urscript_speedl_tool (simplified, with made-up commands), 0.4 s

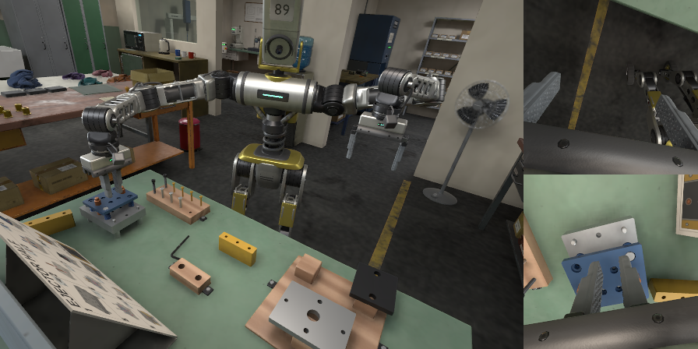R -385 446 663, 0 100 -1, -50 -1 -86, 20. L 332 298 689, 0 100 0, -88 0 48, 110. Base. Camera 590, 4 47 88, 100 -9 0

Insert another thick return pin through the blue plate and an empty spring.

right: speedl(in_tool([0.092, -0.182, 0.032, 0.01, 0.01, 0.02]), a=5)
right: rq_move(196)
left: speedl(in_tool([0.000, 0.000, 0.000, 0.00, 0.00, 0.00]), a=5)
left: rq_move(0)
set_base([0.000, 0.000, 0.000])
